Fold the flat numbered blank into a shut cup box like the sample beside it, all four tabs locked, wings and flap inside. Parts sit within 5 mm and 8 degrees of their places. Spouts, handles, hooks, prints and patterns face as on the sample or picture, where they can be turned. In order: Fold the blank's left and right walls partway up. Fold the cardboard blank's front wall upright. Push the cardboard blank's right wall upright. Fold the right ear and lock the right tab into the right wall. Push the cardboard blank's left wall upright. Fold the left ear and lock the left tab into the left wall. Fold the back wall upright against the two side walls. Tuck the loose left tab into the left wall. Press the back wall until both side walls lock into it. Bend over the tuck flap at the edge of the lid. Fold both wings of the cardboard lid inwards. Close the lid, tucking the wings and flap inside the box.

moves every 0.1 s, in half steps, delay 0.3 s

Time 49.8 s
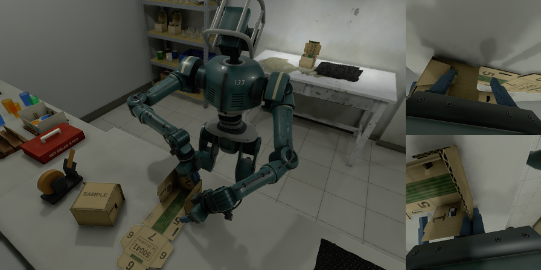C538 R498680400531593482550501587003e433628467 L490686375446578532450501413081e578649404

L510496493
hold
L500502500
hold
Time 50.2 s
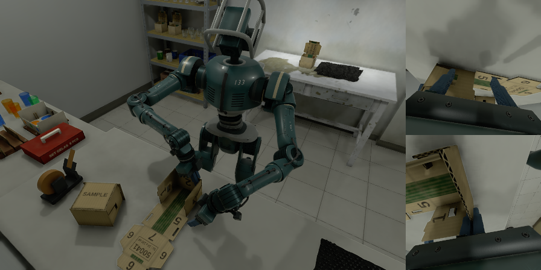C538 R498680400531593482550501587003e433628467 L497684370453584527451501413081e581645402

hold
L490508520504500509500
L479516539509502518500
L469516537510502520500
L464508526509500518500
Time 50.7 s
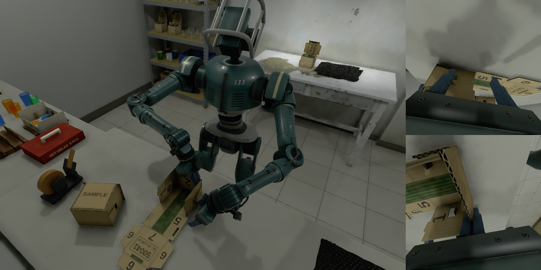C538 R498680400531593482550501587003e433628467 L496685372451582528451501413081e582646403

L464506522506500513500
L464506522504500507500
L469506519
L480506514
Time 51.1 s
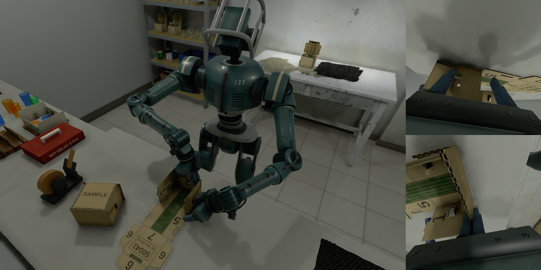C538 R497681400530594482550500586003e433628467 L491687377442575533451500413081e582651405

L504502500499498498500
L525498483496496491500
L533492466490496485500
L528488457489496481500
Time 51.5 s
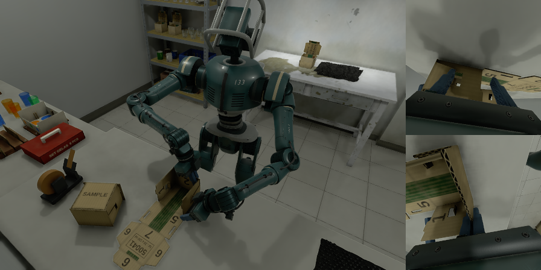C538 R497681401529594482552500586003e433628468 L490687377443575534449500414081e581652405

L515490471493498486500
hold
hold
L499500498
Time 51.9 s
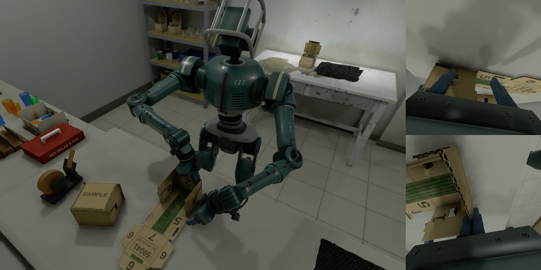C538 R498680400531593482550501587003e433628467 L495685371450582528451500413081e581648403

hold
hold
R503504505488500503500 L506500484501500502460
R508506512478498509500e486490511 L510498466502500504460
R510508515471498514500e481490516 L500496460503500505460
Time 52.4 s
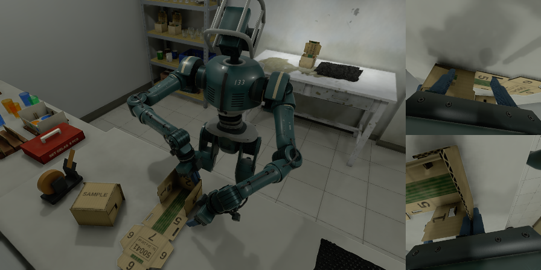C538 R498680400531593482550501587003e433628467 L495685371451583528451500413081e580646403

R508508516468500516500 L487498460504500507460
R508510516467500514500 L476500460504500507460
R507510514470500512500 L470498466504500507460
R504508509481500507500 L470498479503500505461
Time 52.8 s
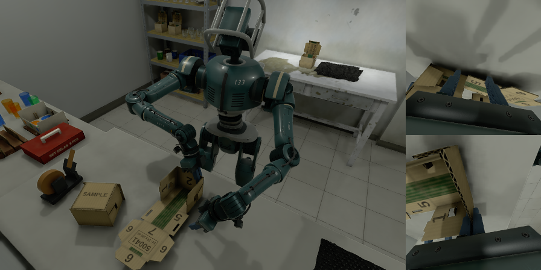C538 R500681402522592467548519586002e431626469 L496685364449581529451500413053e577644402

L476502487502500504500
L480504490
L483502497e432452524
L490502503
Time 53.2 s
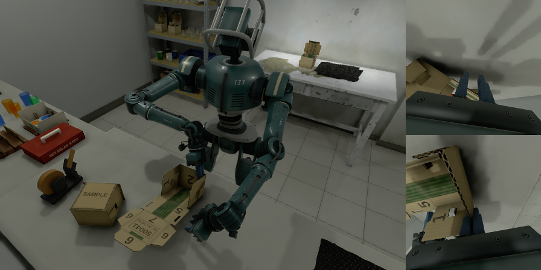C538 R501681405514586451545538581003e430626470 L490684358445577532450500413017e563637404

L498502501500500500500
hold
hold
hold
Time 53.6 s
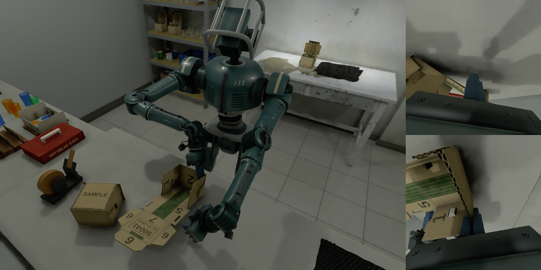C538 R501681405514586452545538581003e430626470 L487685358444577532450500413000e550629407

hold
L480500505500496500500e509514496
R499504498502500495500 L465500515500494500500e529536490
R496502493513500489500 L474502515e525530492
R493500486523500484500
R491500482531500481500 L501506502
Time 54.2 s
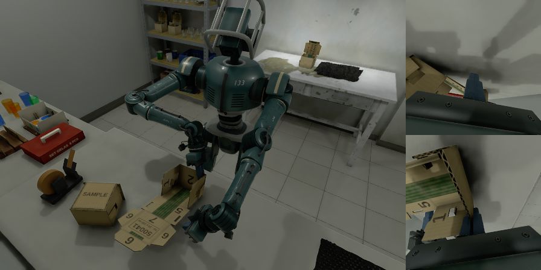C538 R501681405514586452545538581003e430626470 L486684358444577531451500413000e551630407

R491500482532500480500 L504512507
R491500482534500479500 L506518513
R493500481531500481500 L508518516503500501500
R497502488518500487500 L507506519
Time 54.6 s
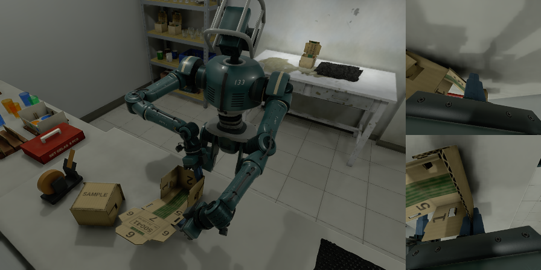C538 R500681403521591465548522585003e431625469 L483685360444577530453499412000e556635406

L511494523
R499502498 L512494525
R500502500 L510496524
R504502507 L507492519504506505500
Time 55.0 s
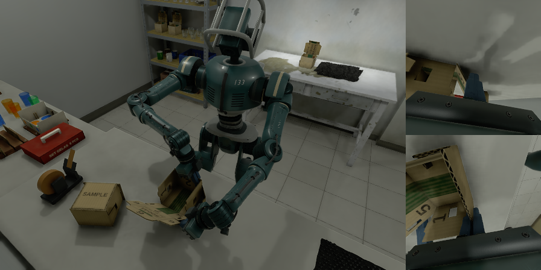C538 R498680400531594484549498587003e434627466 L484688363443576530453500412000e563641405

R508502516 L503486516508512512500
L503480514510512515500
R502504508 L503478514510512515500
R506504513 L502478513510512515500
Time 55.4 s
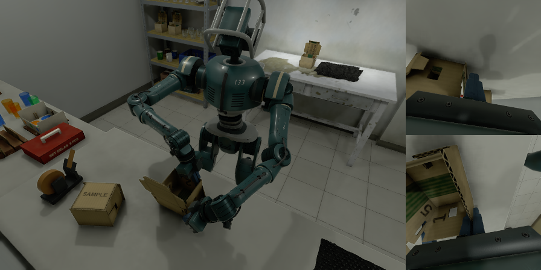C538 R499680400531594484549499587003e434627467 L487686367442575532452500412000e570645404

R510504520504502498500 L498478514510512515500
R507504514 L498478514510512515500
R502504508 L496480515511512513500
R504504513 L496480520508516507500
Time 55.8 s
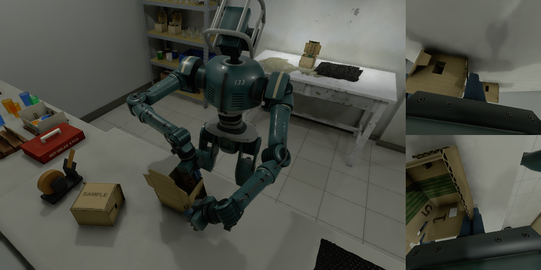C538 R500680403532593484549499587003e433627468 L487682370438566542444500417000e570646404

R509504522e494496505 L493480528504522503500
R513504527 L493484532501524502500
R515504526 L492492535500522500500
R511506517 L498496532500514500500
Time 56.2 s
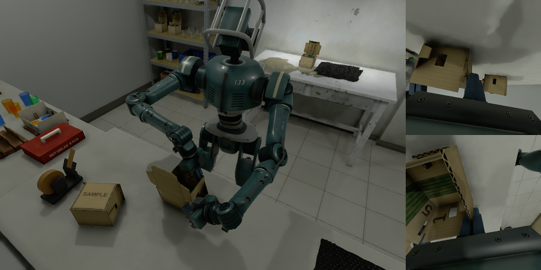C538 R501680406532593483550499587003e431626469 L487677374438557554435500424000e565643405

R508506507 L504496531
L516502528e552532497
L516502528
L509502522
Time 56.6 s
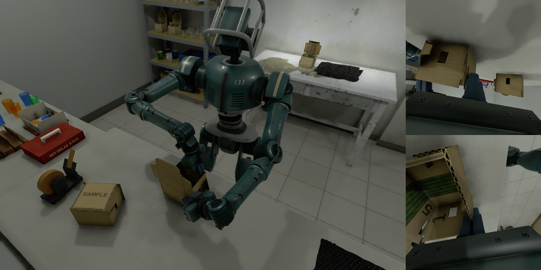C538 R503680410531593483551499586003e430626470 L486676380446558561425500434000e563642405

R497502495 L503502514
L495502503
L489502492
L486502485
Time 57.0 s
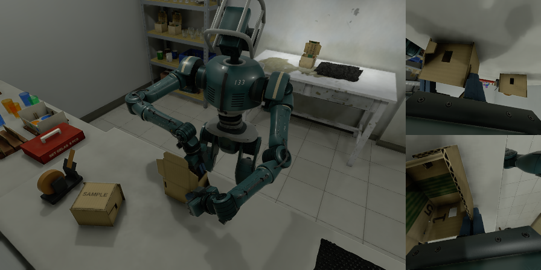C538 R504680411531594484550498587003e431626469 L489676384444558560426499432000e572647405

L486502480
L489502477500500500500
L487502473
L487502478
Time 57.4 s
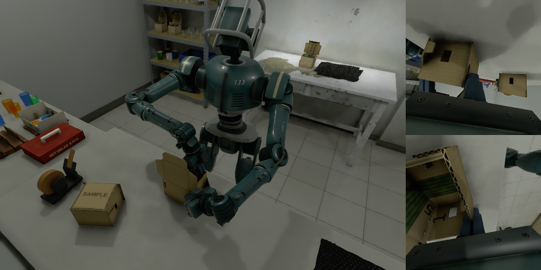C538 R503680410531594484550498586003e431626469 L487676382445557561425500433000e567645405

L492500488
hold
hold
hold
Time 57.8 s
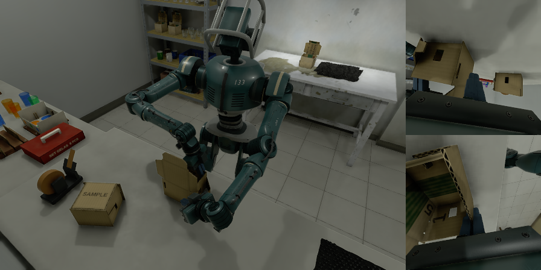C538 R503680410531594484550498586003e431626469 L484676378445557561425500434000e554635407

hold
hold
hold
L501502497
hold
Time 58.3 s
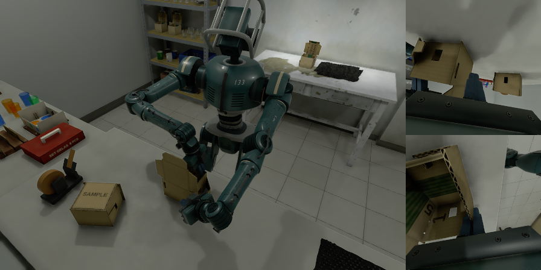C538 R503680410531594484550498587003e431626469 L484676377445557561425500433000e552633407

hold
hold
L519502489
L540502476500498500500e532508484
L551502473499496498500e569532477
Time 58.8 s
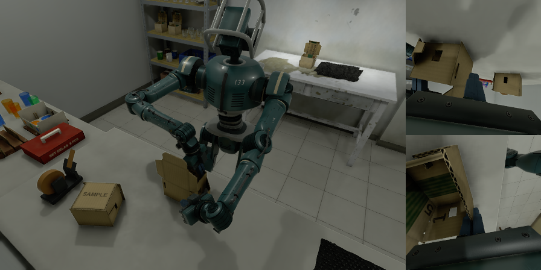C538 R503680410531594484550498587003e431626469 L484676377445557561425500433000e551632407

L553506481498494496540e587546478
L554510487496490497540e597550484
L553514494496488497540e596546491
L552516501497486495540
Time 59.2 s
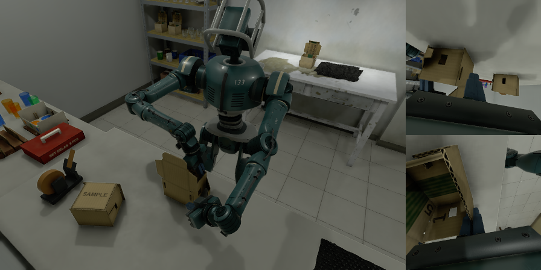C538 R503680410531594484550498587003e431626469 L491676373445558560426500432000e559635405

L549518509496484493540
L545522518495482494540
L540524527494482492540
L528524535494482492534
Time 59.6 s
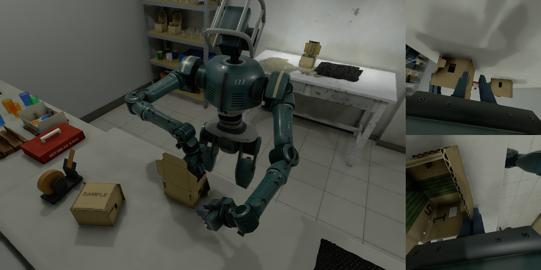C538 R503680410531594484550498587003e431626469 L502679372442561554432501426030e579645403

L516522541495482494500
L499518538496486495500
L490512529498492496500
L489506514
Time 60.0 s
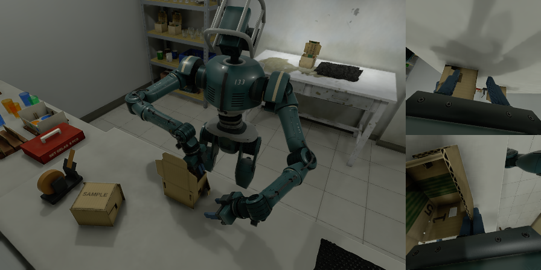C538 R503680410531594484550498587003e431626469 L511684377439567542444501417066e598653406

L495502504500500500500
hold
hold
hold
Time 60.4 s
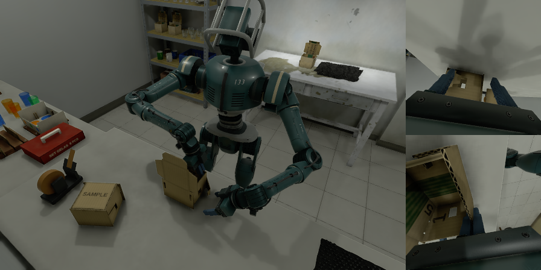C538 R503680410531594484550498587003e431626469 L510687383438570536450500414082e604655409

L485492478
L468482462502498499500
L456476464
L450478475
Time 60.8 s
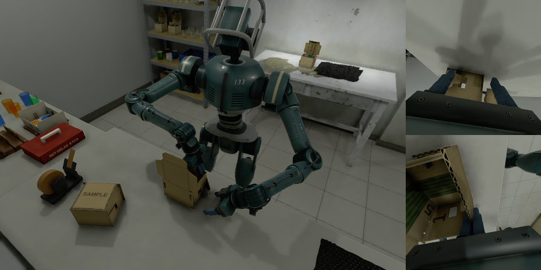C538 R503680410531594484550498587003e431626469 L510686383438569536450500414082e604655409

L446482495e453482485
L445488511
L453492518
L464496518
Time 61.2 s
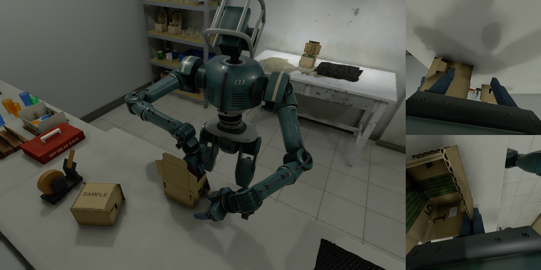C538 R503680410531594484550498587003e431626469 L500681376438569537450501413082e593652405

L480500510
hold
hold
hold
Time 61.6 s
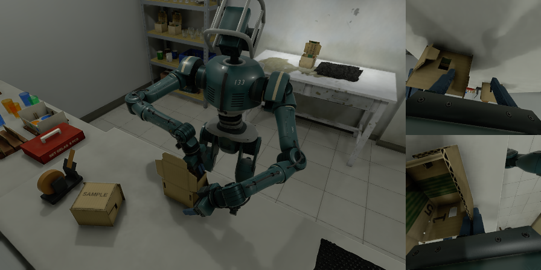C538 R503680410531594484551498586003e431626469 L492680380438570536450501413082e585651404

L488500508
L482502513
L477502516
L475502517
L478500513
